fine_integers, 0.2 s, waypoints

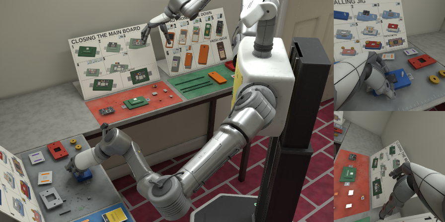R 483 -475 241, 0 0 -100, 100 0 0, 104, tips 9 -10 133, 25 112 135, 7 113 135, -11 113 131. L 703 202 23, 31 -39 -87, -80 -59 -3, 22, tips 15 -24 123, 17 -77 124, 7 -47 74, -11 -45 66. Base. Camera 278 1295 1096, 7 -81 -58, -100 -9 1
48268,-47456,24067,-22199,-22193,0,10370,876,-999,13307,2489,11226,13491,652,11269,13534,-1138,11309,13134,70310,20158,2292,25403,-12922,6922,2186,1531,-2415,12250,1692,-7711,12393,680,-4731,7352,-1100,-4507,6568,0,0,0

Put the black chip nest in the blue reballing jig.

48284,-47468,24054,-22197,-22192,16,10370,877,-993,13308,2491,11222,13493,654,11266,13535,-1140,11305,13136,70264,20143,2204,25403,-12926,6924,2236,1513,-2317,12248,1685,-7733,12389,680,-4731,7952,-1100,-4407,7068,-2,-4,0
